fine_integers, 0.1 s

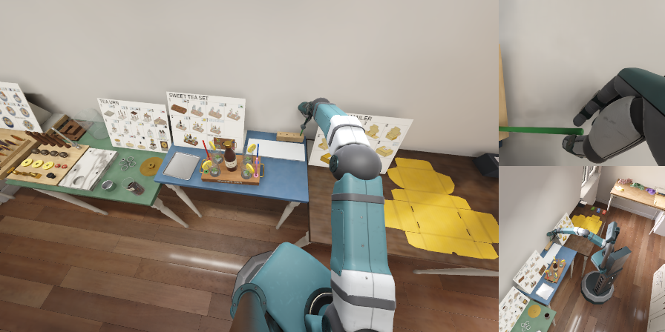R 703 492 182, 50 -13 -86, 33 94 5, 7, tips 15 32 124, 16 63 126, 6 44 74. Base. Head 44 57. Camera -10 222 792, 38 38 -84, 70 -71 0
70275,49155,18192,4505,25643,-520,671,1487,3158,12424,1557,6278,12565,582,4380,7426,0,0,0,7753,10032

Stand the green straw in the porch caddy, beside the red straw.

70258,49132,18235,4516,25638,-530,182,1487,3658,12424,1557,5678,12565,571,4394,7432,2,1,-1,7746,10032
